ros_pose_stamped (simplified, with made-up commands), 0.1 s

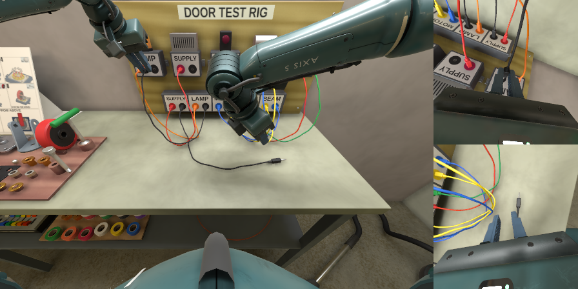R 437 -120 91, 28 -51 -81, -90 -43 -4, 24. L 623 225 222, 57 -12 -81, -4 98 -17, 11. Base. Head 0 40. Camera 114 0 334, 77 0 -64, 0 -100 0
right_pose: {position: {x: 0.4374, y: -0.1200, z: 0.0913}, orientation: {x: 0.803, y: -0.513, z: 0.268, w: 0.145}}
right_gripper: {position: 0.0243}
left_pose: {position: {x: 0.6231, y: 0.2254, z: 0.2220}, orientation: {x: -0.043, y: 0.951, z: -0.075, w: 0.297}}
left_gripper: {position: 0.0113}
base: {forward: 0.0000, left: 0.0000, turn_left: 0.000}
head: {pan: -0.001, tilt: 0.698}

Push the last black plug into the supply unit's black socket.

right_pose: {position: {x: 0.4299, y: -0.1606, z: 0.0862}, orientation: {x: 0.765, y: -0.568, z: 0.249, w: 0.174}}
left_pose: {position: {x: 0.6347, y: 0.2244, z: 0.2148}, orientation: {x: -0.034, y: 0.951, z: -0.082, w: 0.296}}
left_gripper: {position: 0.0003}
head: {pan: -0.003, tilt: 0.697}
